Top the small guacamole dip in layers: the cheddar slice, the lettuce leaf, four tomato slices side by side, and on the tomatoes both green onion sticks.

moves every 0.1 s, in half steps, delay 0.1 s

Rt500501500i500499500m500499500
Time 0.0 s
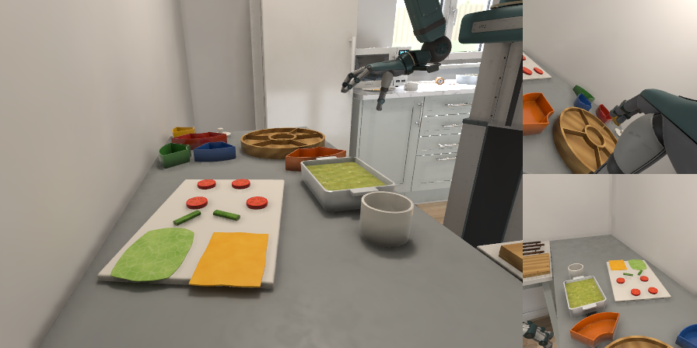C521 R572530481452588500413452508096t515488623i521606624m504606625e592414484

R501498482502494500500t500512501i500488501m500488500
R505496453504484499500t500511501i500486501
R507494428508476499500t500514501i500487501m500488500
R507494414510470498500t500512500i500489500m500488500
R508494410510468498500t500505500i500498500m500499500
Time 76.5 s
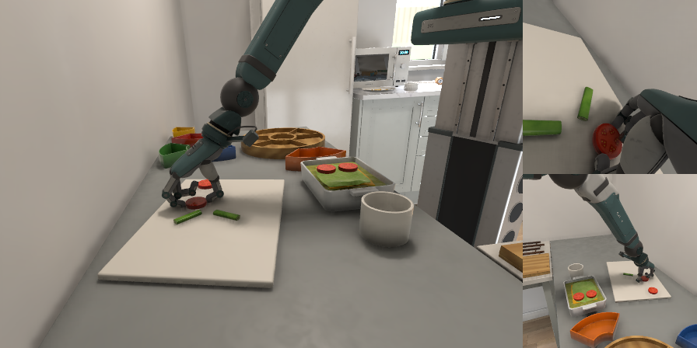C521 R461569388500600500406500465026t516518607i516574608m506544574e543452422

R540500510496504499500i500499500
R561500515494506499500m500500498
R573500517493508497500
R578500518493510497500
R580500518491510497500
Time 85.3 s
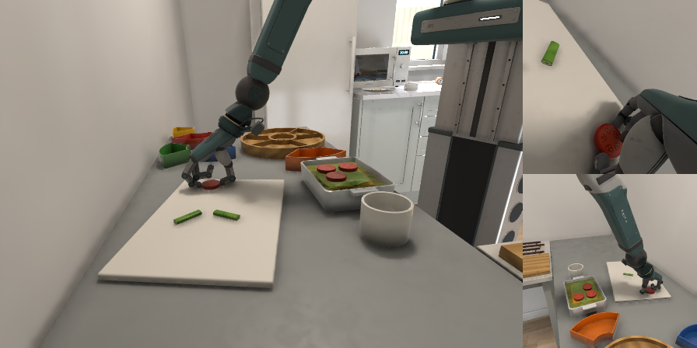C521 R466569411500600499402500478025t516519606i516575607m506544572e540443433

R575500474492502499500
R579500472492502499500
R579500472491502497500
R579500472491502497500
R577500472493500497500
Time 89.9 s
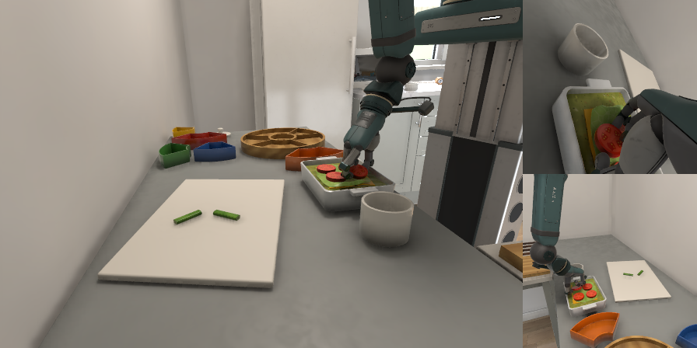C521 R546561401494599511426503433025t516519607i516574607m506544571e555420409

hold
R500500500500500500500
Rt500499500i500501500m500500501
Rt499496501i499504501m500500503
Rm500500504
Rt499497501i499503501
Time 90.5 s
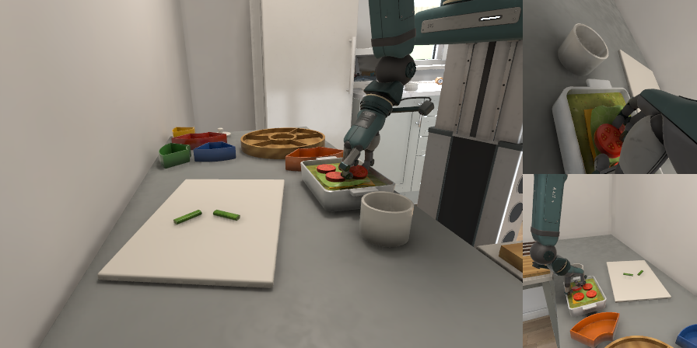C521 R546561401494599511426503433028t516517607i516577608m506544572e555420409

hold
R500492500t500499500i500501500
R500474500
R500472500
R500484500
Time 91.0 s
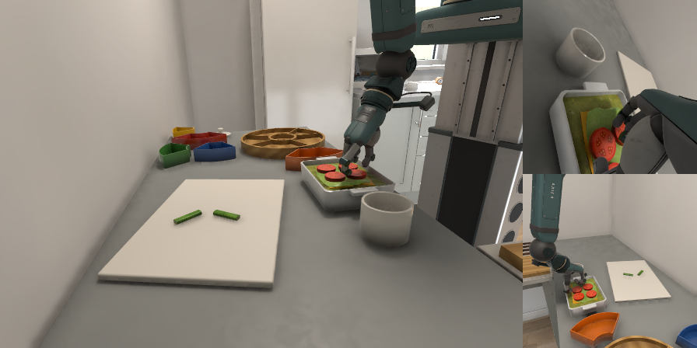C521 R546558401494599511426503433032t516515608i516579609m506544575e556418410

hold
hold
R485484494497500507500t501504499i501494499
R468468489492500515500t502512498i502488499
R453466483489498522500
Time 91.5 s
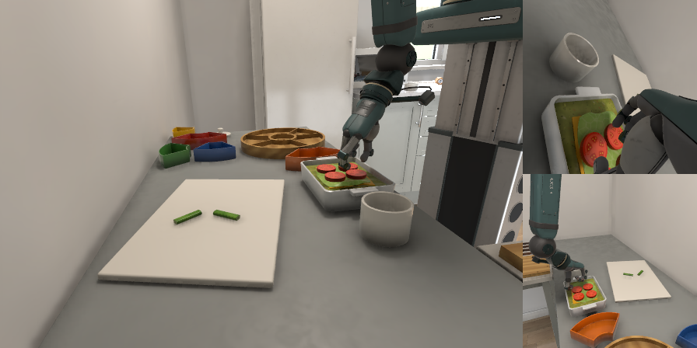C521 R545555400493599510426501433031t516515608i516578608m506544575e557415410

R440472477488498528500t501509500i500495500
R436486475486500530500t500501500
R436500475486500530500t499496500i500498499m500500499
R427510471488498530500t499497500i500497500m499500500
R416516466492498526500t500502500
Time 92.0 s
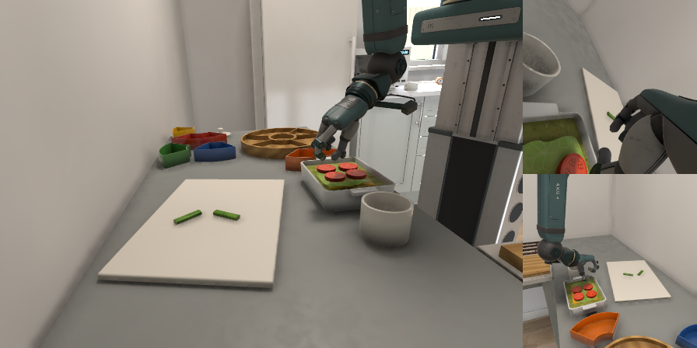C521 R526550393466594498430473434017t517524606i517567607m506544574e555418411

R412518465498498516500
R410516465503498510500t500501500
R410516465507498503500t501502499i501496499m501500499
R407518464510498497500t500500499i500499499m501500500
R407518464513498490500t500503499i500497499m500500499
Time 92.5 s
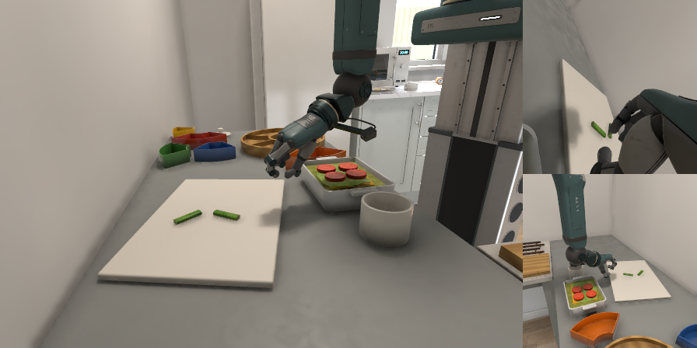C521 R501555383456590499434467432012t517527606i518564608m506543574e551428412

R411520463516498483500t500501500i499502500m500500501
R422524467517498479500
R435528474515498479500i500502501
R453526481512498484500
R470520488508498489500
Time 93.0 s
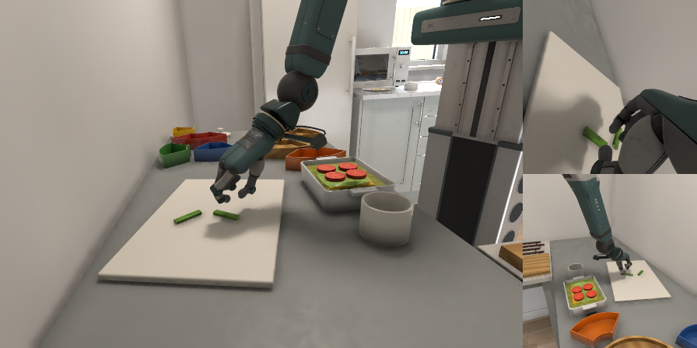C521 R481561375470595510432486428011t517528606i517565607m506543574e549435412

R485510494505498493500
hold
hold
hold
R500514500501500496500
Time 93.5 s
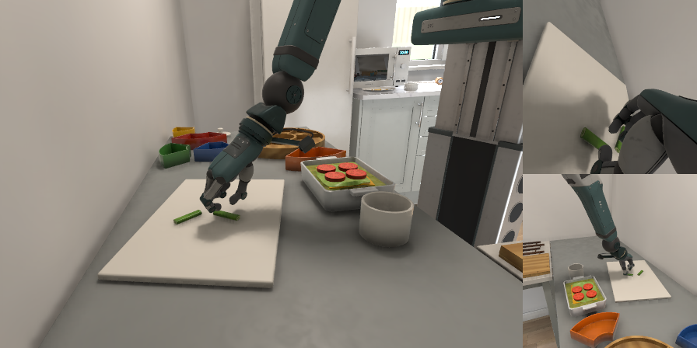C521 R477564374475596514432493427012t517528606i518566608m506543575e548439412

R500524500505500491500
R500524500505500491500
R500518500503500493500
R500510500
hold
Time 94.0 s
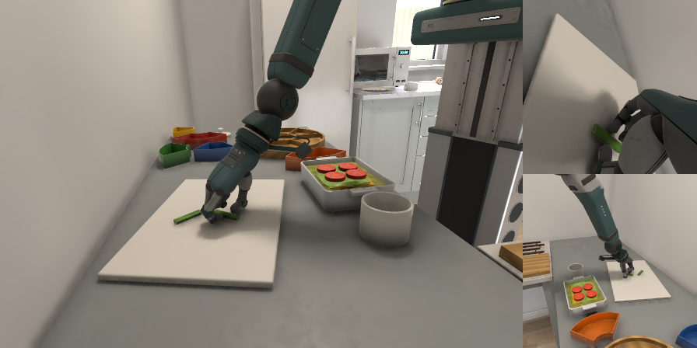C521 R478569374481597517432500427011t517528606i518565608m506543575e548443412

hold
Rt500504500i500495500
hold
Rt500504500i500495500
Rt500503500i500496500
hold
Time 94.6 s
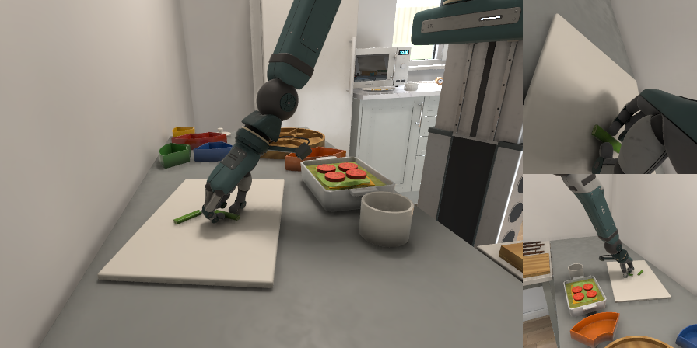C521 R478569374481597517432500427005t517532606i518560607m506543575e548444412

Rt500499500i500500501
Ri500499500m500500499
Rm500500498
R507502503497506496500m500500497
R520500511489516494500
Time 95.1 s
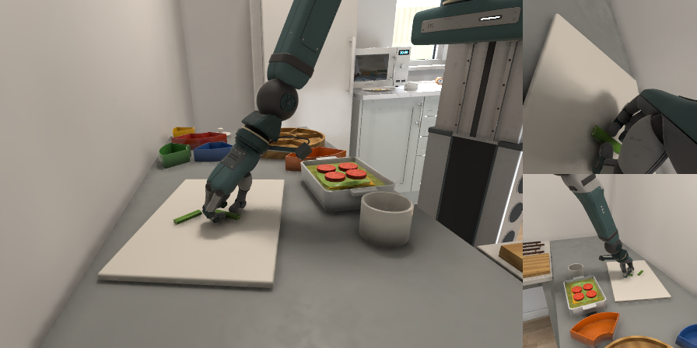C521 R478569374481597517432500427005t517532606i518559607m506543573e548444412

R529500516485522492500
R531500518482526491500t500501500
R531500518482526491500i500499500
R533500517482526491500
R533500519482526491500
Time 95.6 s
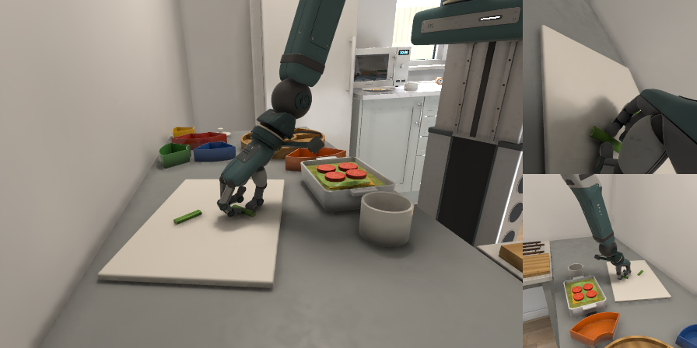C521 R486569378491600505417496444004t517532606i518558608m506543572e548439413

R533500519482526491500
R533500517482526491500i500499500
R533500517482526491500
R533502517482526491500t500501500
R533502517482526491500
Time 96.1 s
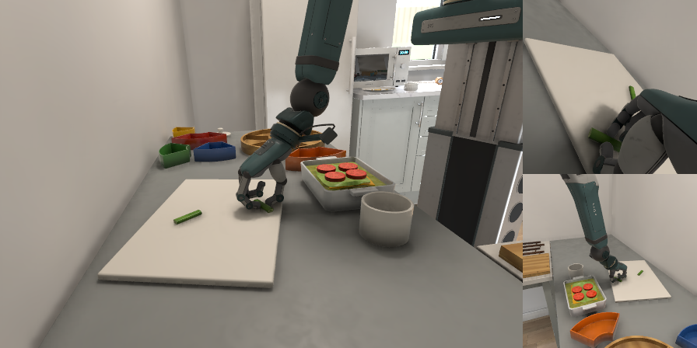C521 R496569382500599489406496467003t517532606i518558608m506543571e548435414

R533500517482526491500
R531500518482524491500i500498500
R524502512489518494500
R511502506495508497500
Rt500501499
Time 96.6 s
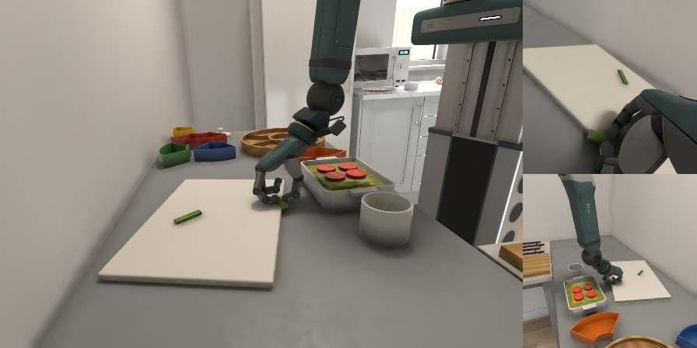C521 R504569385503597474401500487002t517533606i518557608m506543571e548433415

R500500500500500500500
hold
Ri500499499
Rt500498500i500503499m500500501
Rt500496501i499506500m500500502
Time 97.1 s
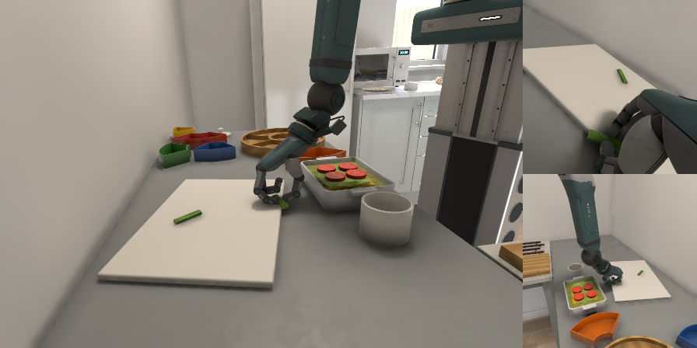C521 R504569385503597474401500487002t517534606i518557608m506543571e548433415

Rt500495501i499507500
Rt500497500m500500502
hold
hold
hold
R500502500497500507500
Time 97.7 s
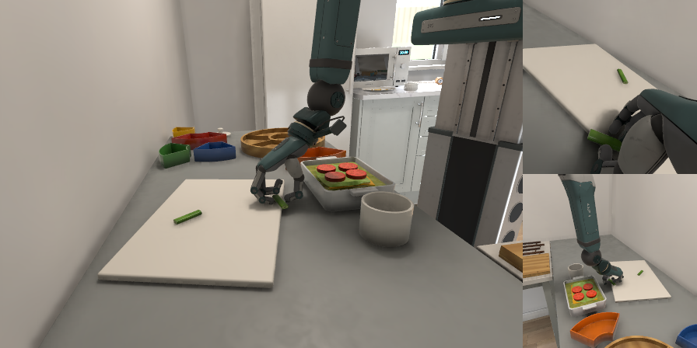C521 R504569385503597474401500487010t517529606i517565608m507543574e548433415

R502504500489500520500
R502506500484500531500
R502506500483500533500
R502504500488500526500
hold
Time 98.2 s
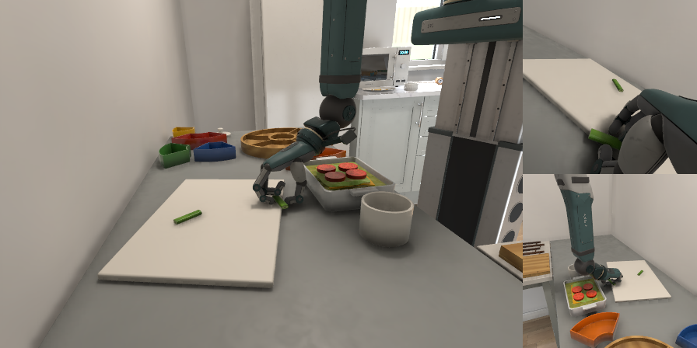C521 R503570385485593465403480488010t517529606i517565608m507543574e547440414

hold
hold
Rt500505500i500495500
hold
hold
R502502500500500500500i500495500
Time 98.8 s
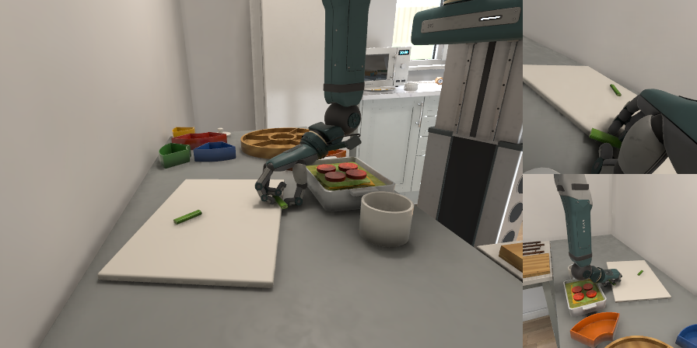C521 R503570385480591463404474488006t517532606i518562608m507543574e547442414

hold
Rt500498500i500499500
R500502500t500499499i500499499m500500498
R500498500
R500494500t500501500m500500498
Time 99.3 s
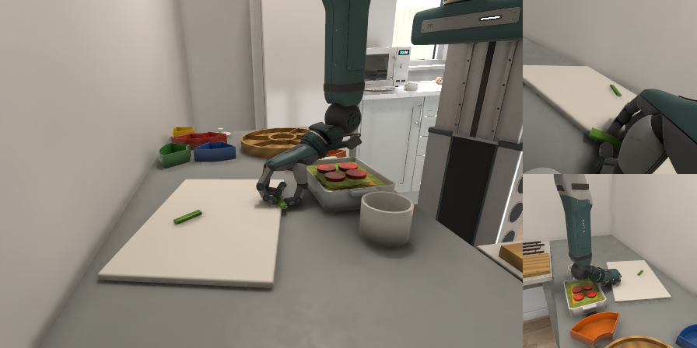C521 R503570385480591463404474488005t517532606i518559608m507543574e547442414

R500488500i500499500
R502482502m500500499
R511470506
R520458513
R540452526500502500500i500498500
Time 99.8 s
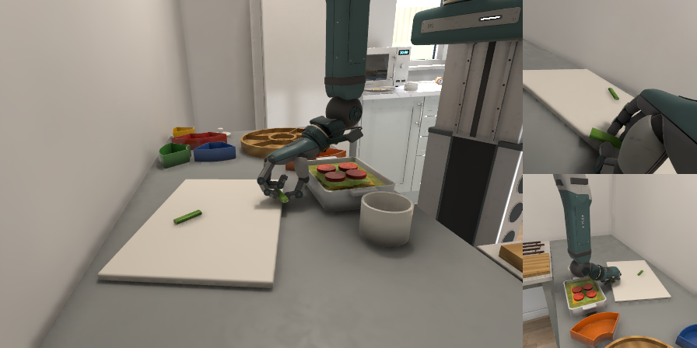C521 R504565385480591463404474488004t517533606i518559608m507543572e547438414

R556454538
R569468544498502502500
R578486549498502502500t500501499
R581494550500504500500
R579494551501504496500
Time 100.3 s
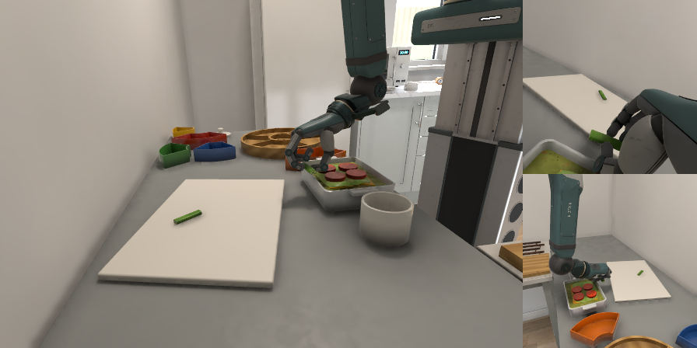C521 R520556396479590463404473490003t517533606i518558608m507543571e548429417

R579496551504504489500
R574500547509504480500
R561510539510504474500
R545522530512502474500
R529526520511502476500
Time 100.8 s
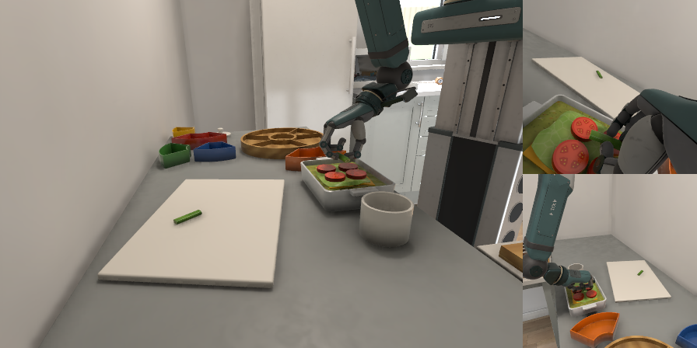C521 R540556409489594468401486493003t517533606i518559608m507543571e547427419

R518522511507502481500
R507512505
R502504502502500498500
hold
hold
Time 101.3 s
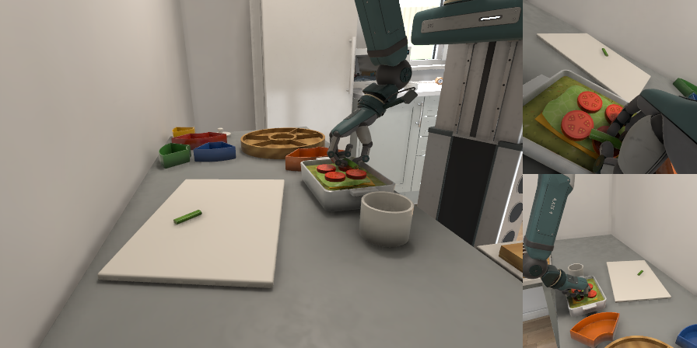C521 R545560412502596474400500493003t517533606i518559608m507543571e547427420

hold
Rt500499500i500501499
Rt500496501i499506500m500500502
Rt500493502i499509500
Rm500500502
Rt500497500
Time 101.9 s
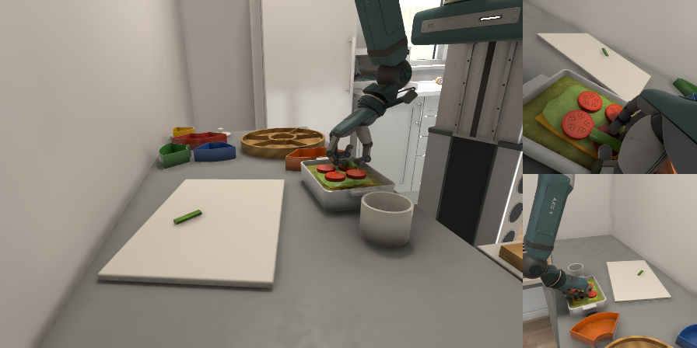C521 R545560412502597474400500493011t517528607i517565608m507543573e547427420

Rt500499499
hold
R496498499
R483484493497502505500
R465470483492504511500
R443466474488506516500
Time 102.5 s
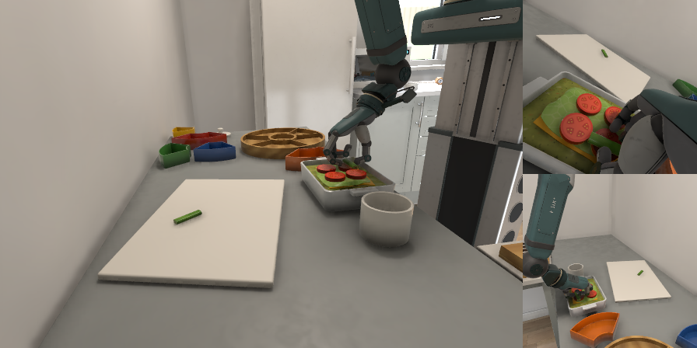C521 R544559411500596473400498494015t517526607i517568608m507543574e547425420

R426468465485506519500
R417482460483508519500
R411498459481508519500
R409506459482508515500
R408508457485508508500
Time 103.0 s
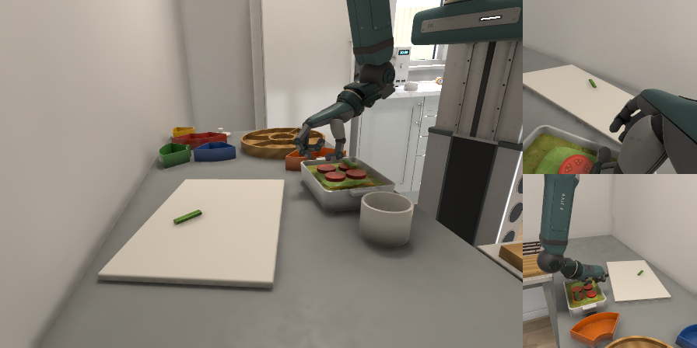C521 R523553401483590460402482502015t517526607i517568608m507543574e548425420

R408508457488506502500
R407508458490508500500
R407508460489508496500
R407508460491508493500
R407508458493508493500
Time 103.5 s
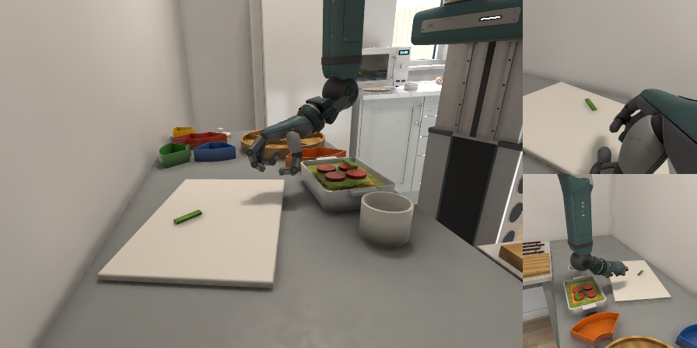C521 R498555389478584451402481511015t517526607i517568608m507543574e546430419

R407508458493508493500
R407510460493508493500
R409516461493508493500
R418524466493508493500
R431528472493506495500
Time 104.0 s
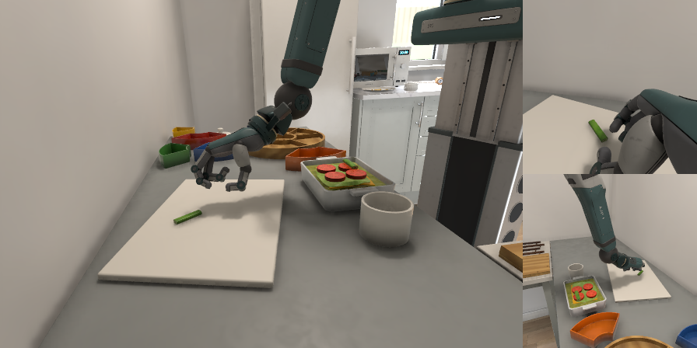C521 R472558377481582446402490518015t517526607i517568608m507543574e545440418

R451526481496504499500
R468522489496502499500
R483512496498502500500
R494504501
hold
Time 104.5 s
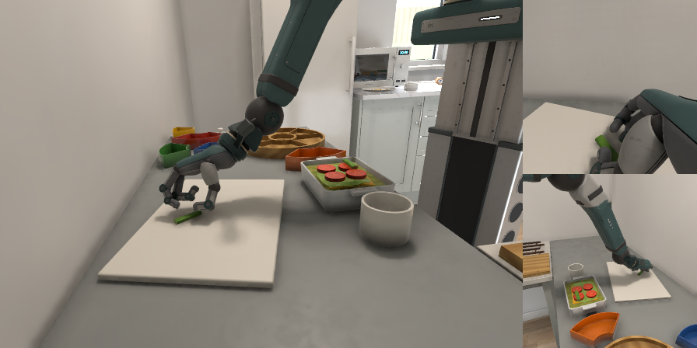C521 R460564371481580443403493522015t517526607i517568608m507543574e545453418

hold
R500512500503500493500
R498522500504500489500
R498522500504500489500
R500518500503500491500
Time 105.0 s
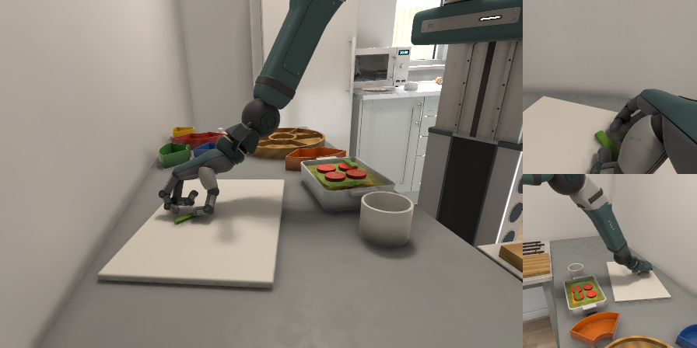C521 R460567371485582445403497522015t517526607i517568608m507543574e545455418

R500510500501500496500
hold
hold
Rt500505500i500495500
hold
Ri500495500
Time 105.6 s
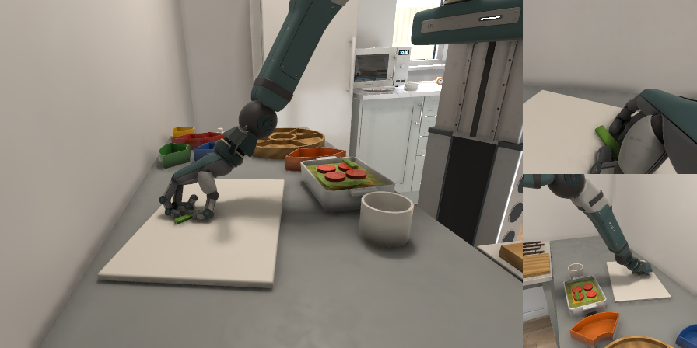C521 R460569371487583446403500522011t517528607i517565608m507543574e545457418

Rt500502500i501495500
Ri501495500
Rt500502500
Rt500503500
Rt500504500
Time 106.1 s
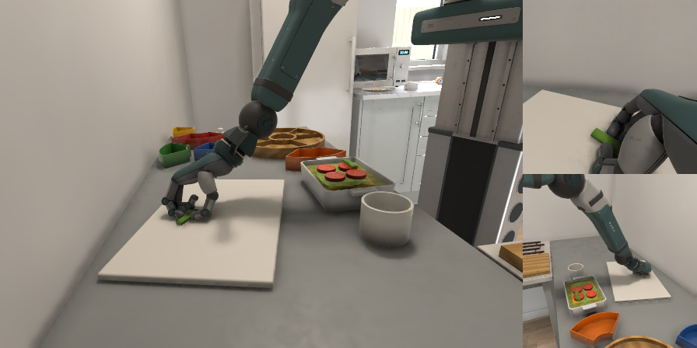C521 R460569371488583446403500522004t518532607i519559608m507543574e545457418

Rt500500499i500498499
Rm500500499
R504500501
R522500509506496499500m500500498
R541500516510492498500
